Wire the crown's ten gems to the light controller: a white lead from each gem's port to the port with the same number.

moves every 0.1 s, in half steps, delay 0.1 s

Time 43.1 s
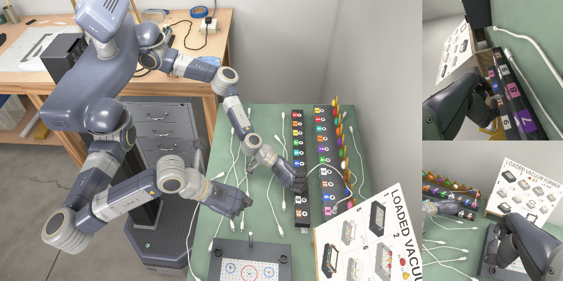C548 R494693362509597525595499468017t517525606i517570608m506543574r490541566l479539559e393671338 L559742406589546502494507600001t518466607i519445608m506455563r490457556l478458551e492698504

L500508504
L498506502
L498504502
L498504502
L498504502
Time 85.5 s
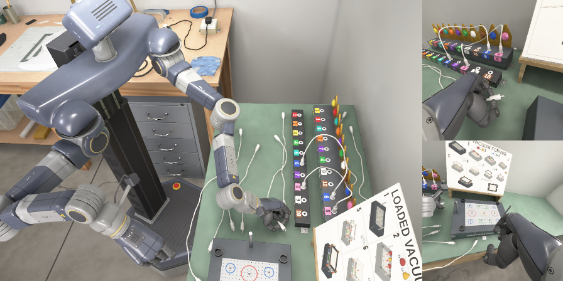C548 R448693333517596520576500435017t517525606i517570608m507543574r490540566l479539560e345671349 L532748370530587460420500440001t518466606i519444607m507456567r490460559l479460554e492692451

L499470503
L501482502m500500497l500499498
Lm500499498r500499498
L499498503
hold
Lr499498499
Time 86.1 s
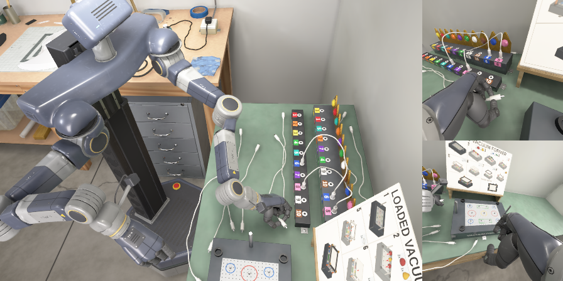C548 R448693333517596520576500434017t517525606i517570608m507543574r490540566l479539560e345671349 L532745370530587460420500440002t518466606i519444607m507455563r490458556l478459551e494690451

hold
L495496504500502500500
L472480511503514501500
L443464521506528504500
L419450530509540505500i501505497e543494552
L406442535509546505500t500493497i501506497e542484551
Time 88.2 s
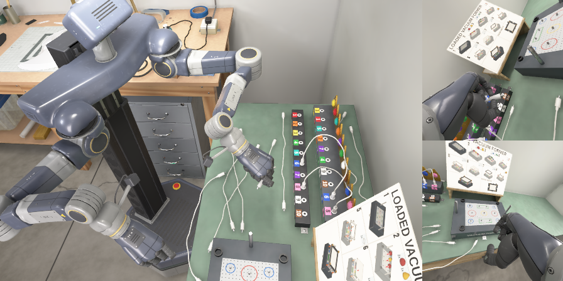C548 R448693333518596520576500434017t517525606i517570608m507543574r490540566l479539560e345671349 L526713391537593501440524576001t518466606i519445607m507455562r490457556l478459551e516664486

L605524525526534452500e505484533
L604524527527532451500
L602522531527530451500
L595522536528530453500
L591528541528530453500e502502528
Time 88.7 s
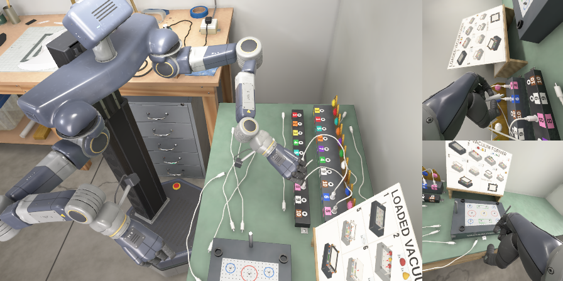C548 R448693333517596520576500434017t517525606i517570608m507543574r490540566l479539560e345671349 L555719398575566505477519595001t518466606i519445607m507455562r490457556l478459551e517662495

L591532541526526457500
L591538532523520465500t501489495i502509495
L581542516514510478500t500491495i501508496
L565540502504502489500t500489495i501509495
L542538495t501488494i502510494e496540482
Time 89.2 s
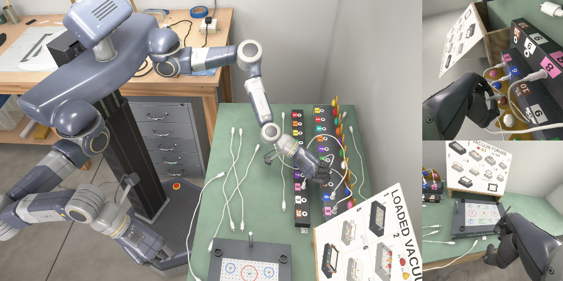C548 R448693334517596520576500434017t517525606i517570608m507543574r490540566l479539560e345671349 L579728404591542503494506600001t518466607i519445608m507455562r490457556l478459551e517670497

L525534497e496532482
L511522499t501489494i502509495e497524488
L503512501t500493496i498506497e497516495
Lt501494497i497505498e499508494
L499500503
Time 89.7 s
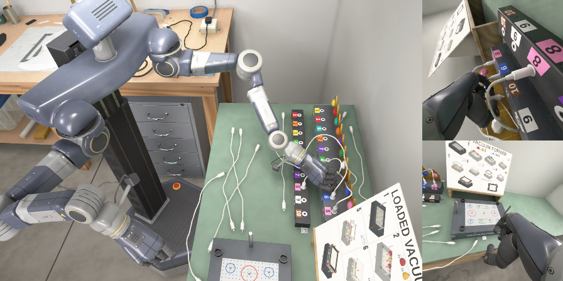C548 R448693333517596520576500434017t517525606i517570608m507543574r490540566l479539560e345671349 L583734403591542502494506600001t518466607i519444608m507455562r490457556l478459551e517675494

Li500505497
L499500503
hold
hold
hold
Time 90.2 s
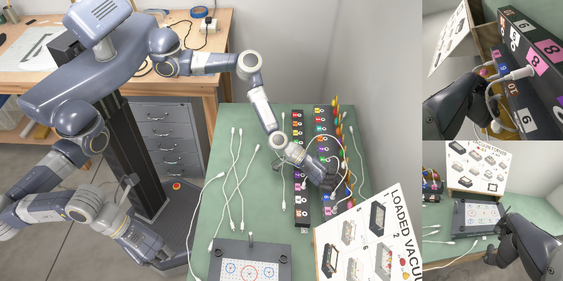C548 R448693333517596520576500435017t517525606i517570608m507543574r490540566l479539560e345671349 L583734403591542502494506600001t519466607i519444608m507455562r490457556l478459551e517675494

hold
hold
hold
hold
hold
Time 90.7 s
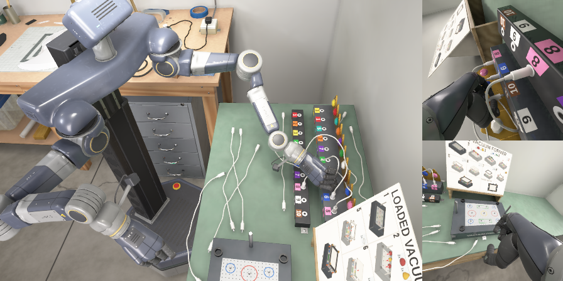C548 R448693333517596520576500434017t517525606i517570608m507543574r490540566l479539560e345671349 L583734403591542502494507600001t519466607i519444608m507455562r490457556l478459551e517675494

L497502504
L497504504
L499504503
L499504503
L498506501
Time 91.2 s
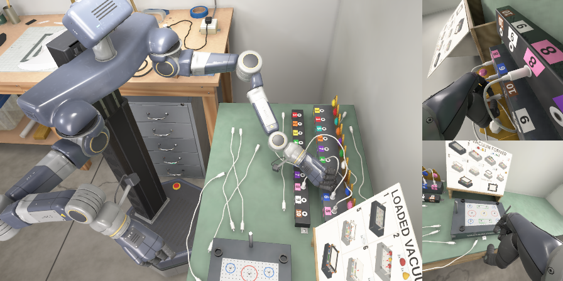C548 R448693333517596520576500434017t517525606i517570608m507543574r490540566l479539560e345671349 L583736403591542502494507600001t519466607i519444608m507455562r490457556l478459551e517676494

L498504501
L499504503
L499504503
Lt500493497i501507497
Lt500492496i501508496
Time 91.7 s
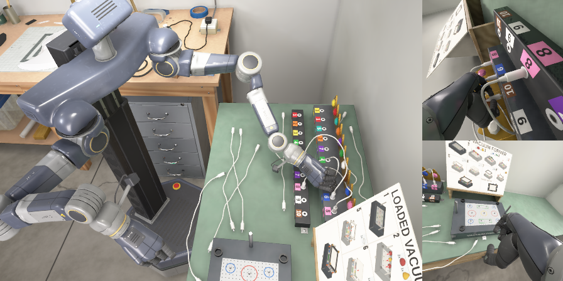C548 R448693333517596520576500434017t517525606i517570608m507543574r490540566l479539560e345671349 L583736403591542502494507600001t518466606i519444608m507455562r490457556l478459551e516677494

L499502503t501491495i502509495
Lt501489495i502510495
Lt501486493i502512493m500500501
L495502504t502481489i504517489
L492504506t502480488i503518487
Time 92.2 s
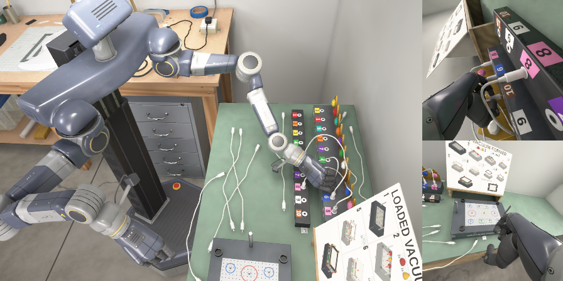C548 R448693333517596520576500434017t517525606i517570608m507543574r490540566l479539560e345671349 L582737403591542502494507600000t518465607i521444608m507455563r490457556l478459551e516677494

L492508506i502519487
L493510503
L495514503
L495520504
L495524504
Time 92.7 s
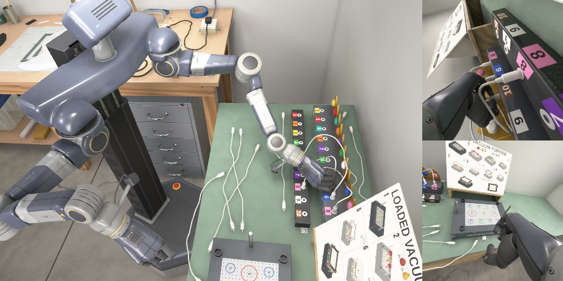C548 R448693333518596520576500434017t517525606i517570608m507543574r490540566l479539560e345671349 L582738404591542502494507600000t517464607i518444608m507455563r490457556l478459551e516679495

L495522504
L495520504
hold
L497510504
L496502502
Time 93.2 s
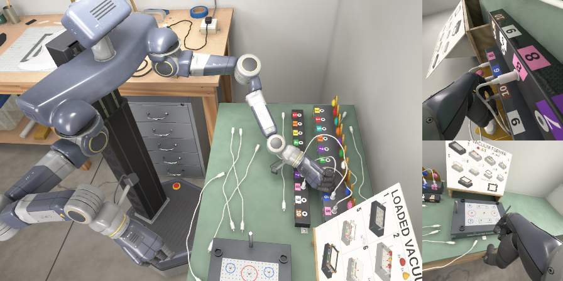C548 R448693333518596520576500434017t517525606i517570608m507543574r490540566l479539560e345671349 L582739404591542502494507600000t516464606i518444609m507455563r490457556l478459551e516680495

L496502502500500500500
Le500496496
hold
hold
hold
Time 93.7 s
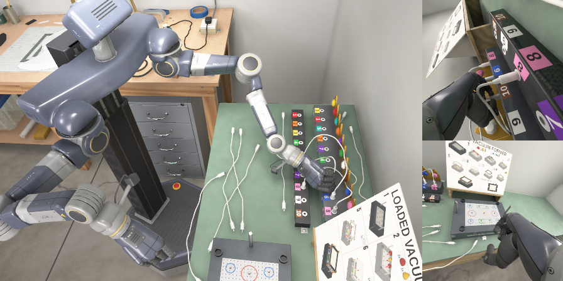C548 R448693333517596520576500434017t517525606i517570608m507543574r490540566l479539560e345671349 L582738404591542503494507600000t517464607i518444608m507455563r490457556l478459551e516679494

hold
hold
L496500502m500500499
L496498502t503484491i504515490m500500501r500501501l500500501
Lt501495497i501503496m500501505r500500503l500500503
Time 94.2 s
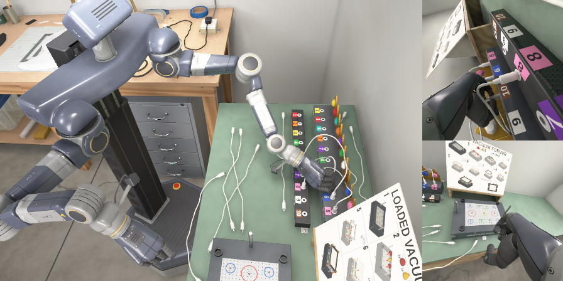C548 R448693333517596520576500434017t517525606i517570608m507543574r490540566l479539560e345671349 L582738404591542503494507600000t517464607i518444608m507455563r490457556l478459551e516678494

L496498502t500507500i499490499m500501510r500501506l501502506
L495496503t500509500i499487499r500502506l500502504
L492494502t499512501i498487500r500501504l500501502
L486488502t500510501i499494500m499500503r500500502l500500502
L474484501t500507499r500500502
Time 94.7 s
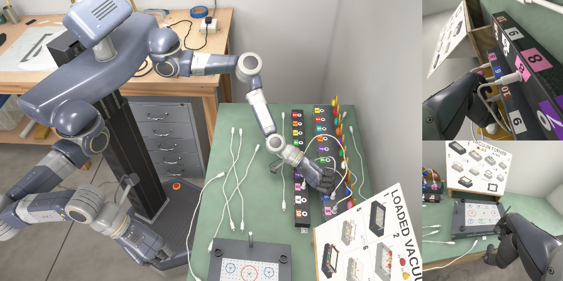C548 R448693333517596520576500434017t517525606i517570608m507543574r490540566l479539560e345671349 L580737404591542502494507600018t517476607i517430607m506456573r490459563l478460557e516677495

L461478501i500501500m500500501r500500502
R502500508 L450472502t500499499r500500502l501500501
R517508532502496499500 L447466501t500496500r500500502l501500501
R536518560504492498500 L448462503r500501501e504472503
R552524584504488498500 L444460514496496506500r500501501l500501501e503466512
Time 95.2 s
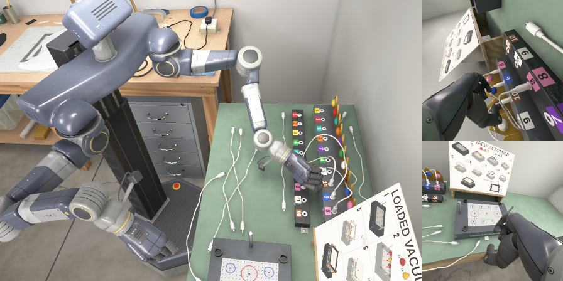C548 R452695340517596522577500437017t517525606i517570608m507543574r490540566l479539560e348672347 L567729403591542502494507600018t517476606i517431607m506456574r490459566l479460559e517671498

R560528596504486498500 L437456526493492512500e502466523
R561528604505486497500 L424446537488488517500e501466530
R562530605505486497500 L414436546485484520500e499464538
R561530604505486497500 L417434562484480526500e496466551
R562530601505486497500 L430438576480474532500e492470562
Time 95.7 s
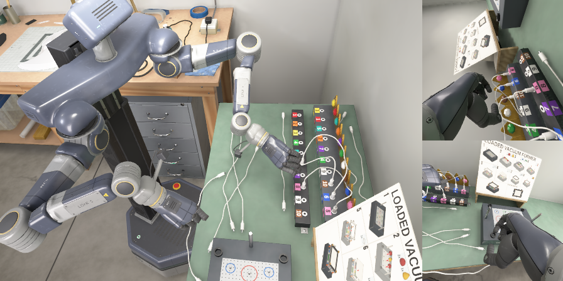C548 R469704367516595528585502448017t517525606i517570608m507543574r490540566l479539560e366672339 L546715414582557507481516597017t517475606i517431607m506456574r490460566l478461560e517662508

R563530603505486497500 L456446592474470539500e483478588
R563532603505486497500 L482456604471466545500e472486611
R563530603505486497500 L496462611469464546500e458490620
R561530604506486495500 L502464610469464546500e446492617
R560532602506486495500 L503468607469466546500e433496610
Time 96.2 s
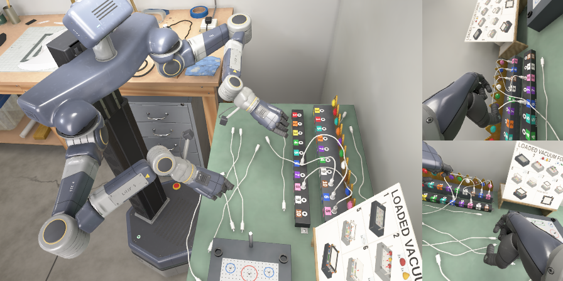C548 R487712395514592536592502460017t517525606i517570608m507543574r490540566l479539560e395677336 L539705442550586508445525580017t517475606i517431607m506456574r490460566l478461560e508658537

R560530602505486497500 L502466606469466546500
R562530601505486497500e609524536 L502468606469466546500
R562530601505484497500e601522544 L500470606470466548500
R561530599505484497500e593522550 L499472605471466545500
R561532599505486497500e588524558 L499472598472468543500
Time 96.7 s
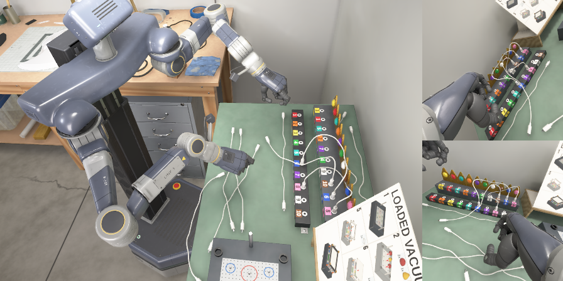C548 R504721423509590542596502474017t517525606i517570608m507543574r490540566l479539560e424683347 L539697470509599490415513551017t517475606i517431607m506456574r490460566l478461560e484660562

R561532599506486495500e581522563 L496476584477474535500
R561532599506486495500e575520568 L496480566483480528500
R562530597505488497500e571514573 L498488537490490516500
R562534597505488497500e565514580 L497496512
R560546591505488496500e555520582
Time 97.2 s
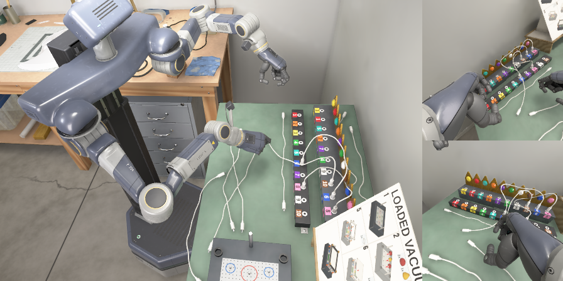C548 R521730451505588547599502487017t517525606i517570608m507543574r490540566l479539560e445688366 L538693484491597476407500536017t517475606i517431607m506456574r490460566l478461560e474663569

R554558585505490496500e545524583
R546572571e532530580 L496498497
R536578556503498496500e520534573
R526574541e512528561
R519558526
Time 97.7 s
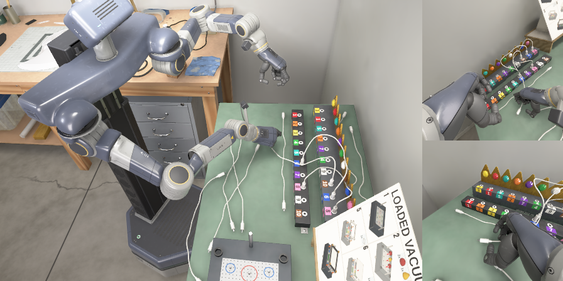C548 R533750470504587550600500492017t517525606i517570608m507543574r490540566l479539560e453695387 L538693484491597476407500536017t517475606i517431607m506456574r490460566l478461560e474663568

R511534513
R504510503
R499500498
hold
hold
hold
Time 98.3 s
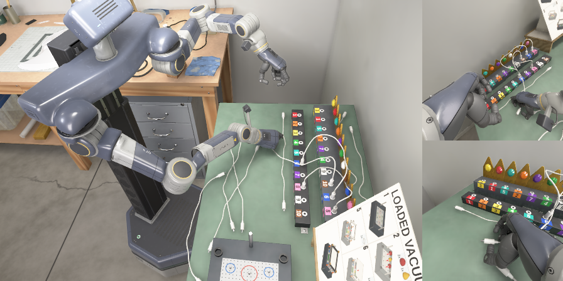C548 R534754472504587550600500492017t517525606i517570608m507543574r490540566l479539560e453697390 L538693484491597476407500536017t517475606i517431607m506456574r490460566l478461560e474663568

hold
hold
R496498495 L496498497
hold
L496500497
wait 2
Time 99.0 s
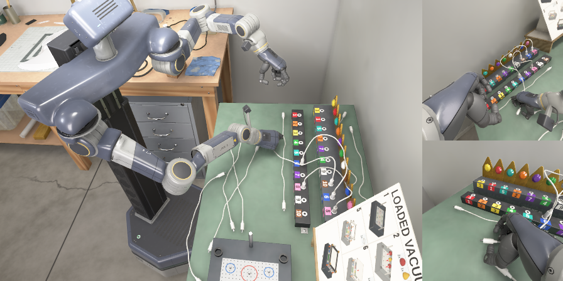C548 R534754471504587550600500492017t517525606i517570608m507543574r490540566l479539560e453697390 L538693483491597476407500536017t517475606i517431607m506456574r490460566l478461560e474663568

R495510504t500504500i500495499
R495522504t500505500
R495522504i500495500
R498514501500500500500i501495500
Ri500495500
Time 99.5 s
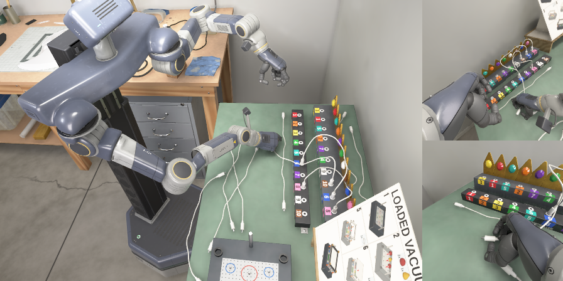C548 R534759472504586550600500492009t517529606i518564608m507543574r490540566l479539560e453699392 L538693484491597476407500536017t517475606i517431607m506456574r490460566l478461560e474663568

Rt500502500i500495500
Rt500503500i501495500 L497498499
Rt500504500i501495500
Rt500504500i501495500
R496502500t499500500i500499500
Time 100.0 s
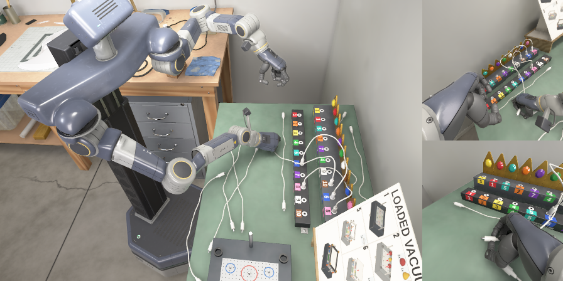C548 R534759472504587550600500492003t518532606i519557608m507543574r490540566l479539560e453699392 L538693483491597476407500536017t517475606i517431607m506456574r490460566l478461560e474663568

Rt500504498i501495498m500500499r500500499l500501499
R496502500t500509496i501491495m500500497r500500497l500500497
R496494500t501512494i502488493l501500497
R496484500t501512495i502489494m500500497r500500497l501500497
R497470499t501510495i502491495m500500497r500500497l501501497
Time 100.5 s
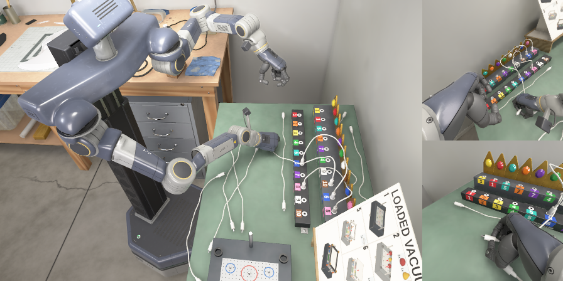C548 R534758472504587550600500492000t518534606i519555607m507543571r490540563l479539557e453698391 L538693484491597476407500536017t517475606i517431607m506456574r490460566l478461560e474663568

R499460498t500507497i501494497m500500497r500500497e509480491
R497454499t500505497i500495498m500500497r500500497l500500498e509476491
R497454499m500500497r500500497l500500498e507478492
R497460499m500500497l500500498
R497470499m500500497r500501498l500501498
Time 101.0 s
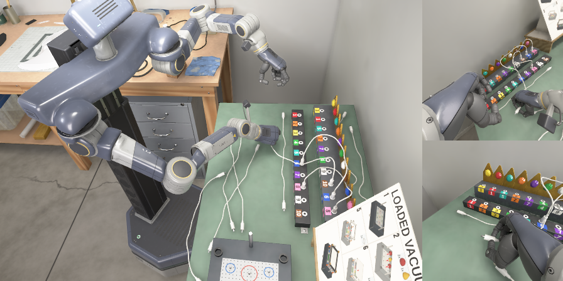C548 R534747472504587550600500492001t518534607i519556608m507543566r490540559l479540553e454693389 L538693484491597476407500536017t517475606i517431607m506456574r490460566l478461560e474663568

R497482499
R498492501
Rm500501499r500501499l500501499
hold
hold
R494486470486490489500m500501499r499501499
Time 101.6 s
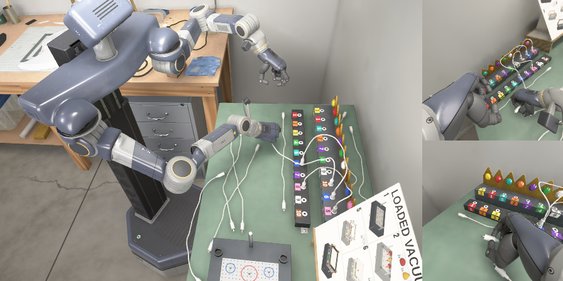C548 R534745472504587550600500492001t518534606i519556608m507544563r490541557l478541551e455692388 L538693484491597476407500536017t517475606i517431607m506456574r490460566l478461560e474663568

R491474440470480479500
R490466420460474473500t499506497i501494496r499501499e492458442
R489462412454470469500t499505498i501494497r500501499e487450435
R490460410450468466500t500506497i502493496e483446437
R488464410450466466500
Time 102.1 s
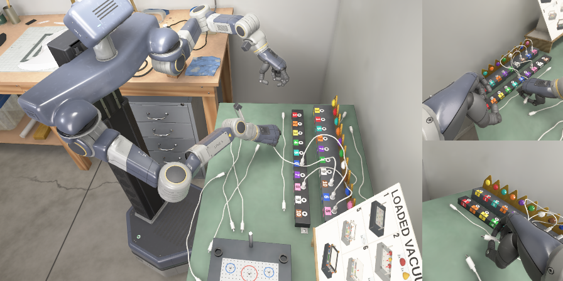C548 R533737453518596522596479517002t518534607i519556608m507545562r490543556l478542551e451682372 L538693483491597476407500536017t517475606i517431607m506456574r490460566l478461560e474663568

R488464410450466466500t500507497
R487466409450466466500t500505497i500494497
R489468403449468469500e459450442
R493472399451468468500e453452445
R505484391450468466500e452466452
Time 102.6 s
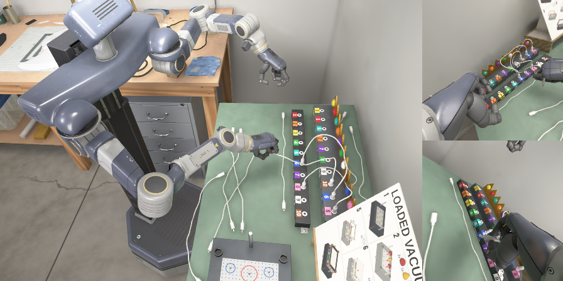C548 R532728426547587486575469558002t518534607i519556608m507545562r490543556l478542551e440670356 L538693483491597476407500536017t517475606i517431607m506456574r490460566l478461560e474663568

R515498384450468466500
R526508379453468467500t500506497
R534516377454468469500
R544524385457470470500t500507497i501492496
R554530401463476474500t501508496i502491495
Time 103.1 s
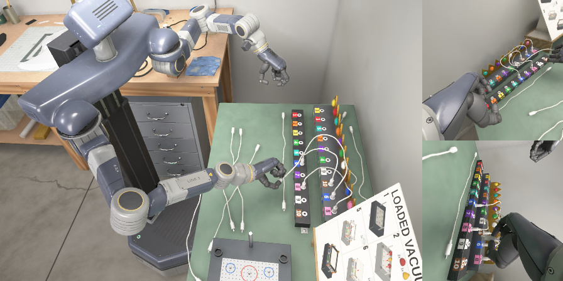C548 R540728393576558472545484588002t518534607i519556608m507545562r490543556l478542551e427676346 L538693483491597476407500536017t517475606i517431607m506456574r490460566l478461560e474663568

R559538434477486484500t501509495i502490494
R560540469490494494500t501511494i502490494
R548538490t500512493i502489493
R529536495t501512494
R510526497t501510495i502490494
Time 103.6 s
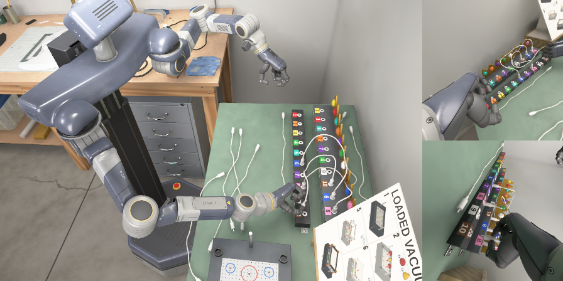C548 R555738381584546472535494593001t518534607i520555608m507545562r490543556l478542551e433689355 L538693484491597476407500536017t517475606i517431607m506456574r490460566l478461560e474663568

R500514500t500506497i499494497
R497504499t500505497i498495497
R498500501t501505497
hold
Rt501506497
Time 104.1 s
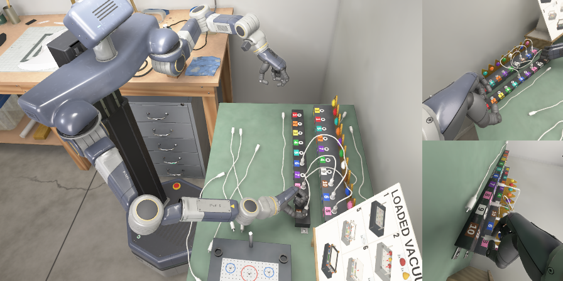C548 R556742380584546471535493593002t518534607i519555608m507545562r490543556l478542551e433691356 L538693483491597476407500536017t517475606i517431607m506456574r490460566l478461560e474663568

R497498499
hold
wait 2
R499502498
R499504498
R500504500
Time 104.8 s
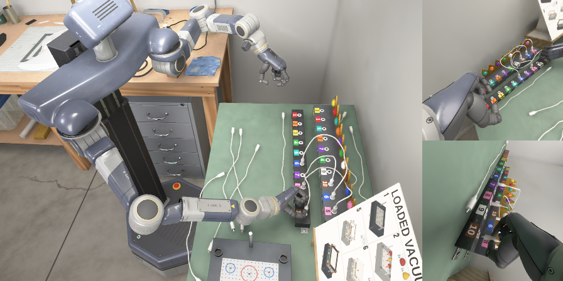C548 R556742380584546471535493593002t518534607i519555608m507545562r490543556l478542551e434692357 L538693484491597476407500536017t517475606i517431607m506456574r490460566l478461560e474663568

R498504501
R498504501
R497504499
R497504499
R497504499
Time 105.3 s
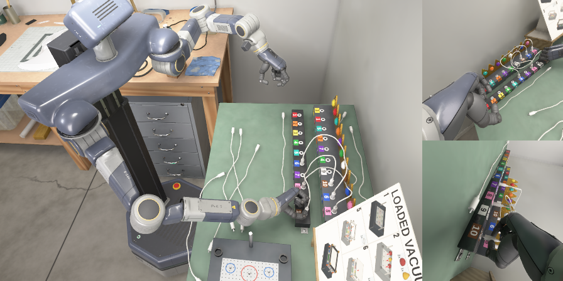C548 R556743380584546471535493593002t518534607i519556608m507545562r490543556l478542551e434693357 L538693484491597476407500536017t517475606i517431607m506456574r490460566l478461560e474663568

Rt500507497i501493497
Rt501508496i502492496
Rt501509495i502491495
Rt501510495i502490495
R496500497t502513493i502487493
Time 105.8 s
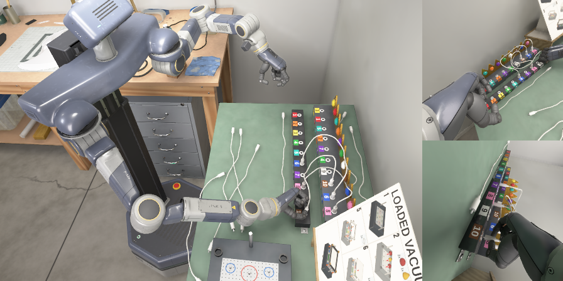C548 R557744381584546472535493593001t517534607i520555608m507545562r490543556l478542551e434693358 L538693484491597476407500536017t517475606i517431607m506456574r490460566l478461560e474663568

R494502496t503519488i503483488m500500501
R491504495t502520488i503482488
R491506495
R492510497
R494514496t503520488i504481487m500500499
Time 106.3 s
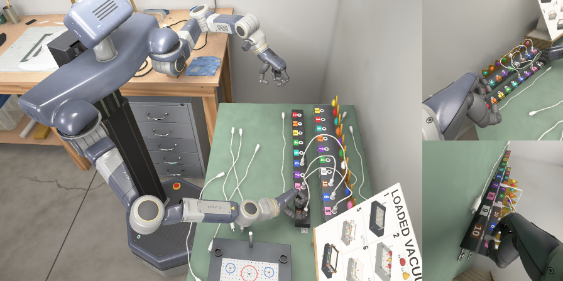C548 R556744380584545472535493593000t517535607i519555608m507545563r490543556l478542551e433694357 L538693484491597476407500536017t517475606i517431607m506456574r490460566l478461560e474663568

R494520496
R494522496
R496520495
R494520496
hold
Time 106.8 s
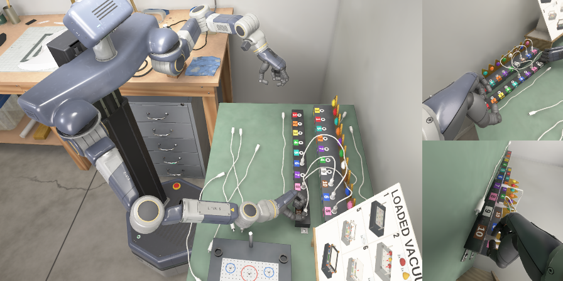C548 R556746380585545472535493593000t516535606i518556609m507545562r490543556l478542551e433696358 L537693484491597476407500536017t517475606i517431607m506456574r490460566l478461560e474663568

R494512496
R495504498
R495502498
hold
hold
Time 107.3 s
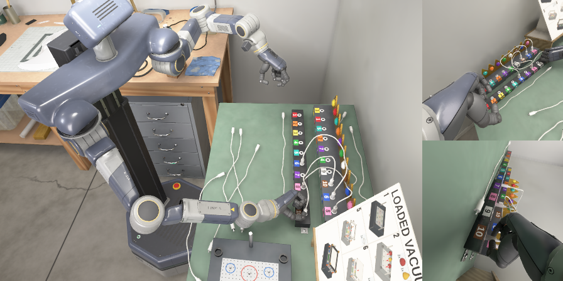C548 R556746380584546472535493593000t517535607i519556609m507545562r490543556l478542551e433695358 L538693483491597476407500536017t517475606i517431607m506456574r490460566l478461560e474663568

R495500498
Rt503513492i503488491m500499503r500499502l500500501
R495498498t501501498i500502497m500498507r500498507l500499503
Rt500493498i499512499m499500508r500498506l501498507
R496496500t499489501i498513500m499500509
R492492502t499489502i498512500r500500502
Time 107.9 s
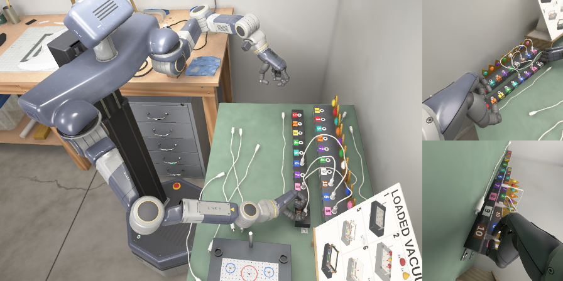C548 R555746380584546471535493593006t518532605i518563607m506544570r490541562l479540556e433695357 L538693483491597476407500536017t517475606i517431607m506456574r490460566l478461560e474663568

R482488504t499494501i499504500r500500502l500500502
R473484509t500499500r500500502
R461476512r500500502
R453470514i500499500r500500502
R450464515
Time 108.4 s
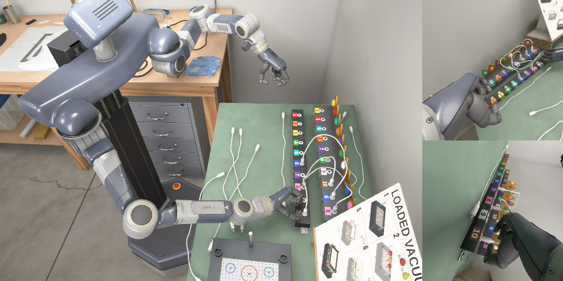C548 R549741382584545471535493593017t517525607i517570608m506544574r490540565l479539559e426691351 L538693483491597476407500536017t517475606i517431607m506456574r490460566l478461560e474663568

R454464515
R470476508
hold
hold
hold
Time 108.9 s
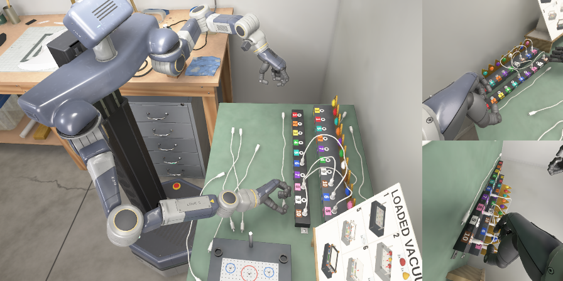C548 R541736384584545471535493593017t517525607i517569608m506544574r490540566l479540559e422687347 L538693483491597476407500536017t517475606i517431607m506456574r490460566l478461560e474663568

hold
hold
R496498502
hold
R498498501
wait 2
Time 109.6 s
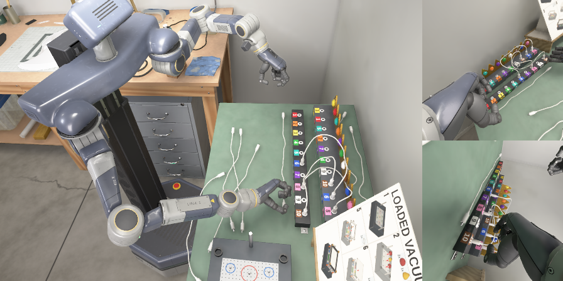C548 R541736385584546471535493593017t517525607i517569608m506544574r490540566l479540559e422687347 L538693483491597476407500536017t517475606i517431607m506456574r490460566l478461560e474663568

hold
R476468496514514498500 L498512477499482498500t500493500i501508500
R451436490529530495500 L500526449496464497500t500489500i501511500
R430416485536538496500 L500534431492458497500i501510500
R419408479539542497500 L501538424488456499500t501493500
R412414469541546498500 L502540426487454504500t500504499i500501499
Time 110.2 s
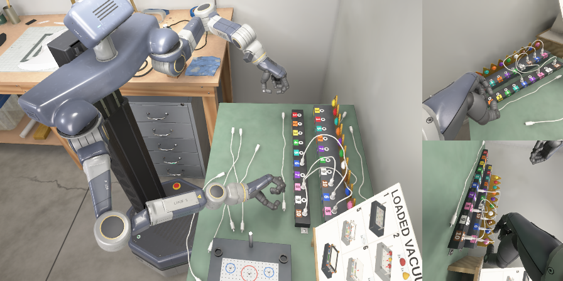C548 R530722382578551464554474580017t517525607i517569608m506544574r490540566l479540559e407688341 L539699472498596471401502512002t517465606i518441608m506456574r490460566l478461560e485660562

R404428458543548501500 L505540427484454508500t501499497i502507496m500500498r500500498l501499498
R401446448546548507500 L505540427482454509500t500501500i500501500m499500500r500500499l501500500
R402462441545548510500 L503538428483450511500m500500501r500500501
R405470437544548512500e429486496 L502538430486444513500t500499501i499498502r500500501l500500501e576522395
R408472438543546515500e435468494 L501538428489440514500t501495498i501505498m500500499r500500499l500500499e570518382
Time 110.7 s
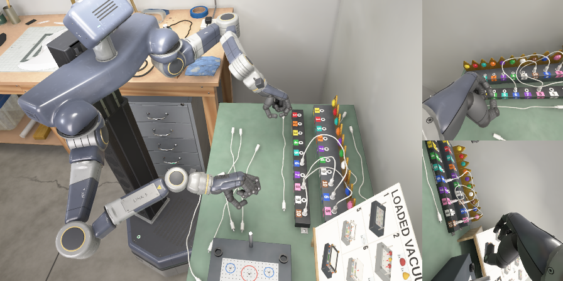C548 R504707369557570458582453533017t517525607i517569608m506544574r490540566l479540559e385689339 L540710452506591458405492468000t518465606i519443607m506456574r490460566l479461559e506666540

R410474439544542517500 L504538425494436510500t500498500i500499500m499500500r500500499l500499500e562524361
R410476439544540517500 L503540423499430507500m499500500r500500501e550526341
R411474436545536516500 L501540420504424503500i499497502m500500501r500500501l500500501e532526322
R412474438549534514500 L500542418510424497500e510526318
R418476444545530511500 L497548421512434492500e488526333
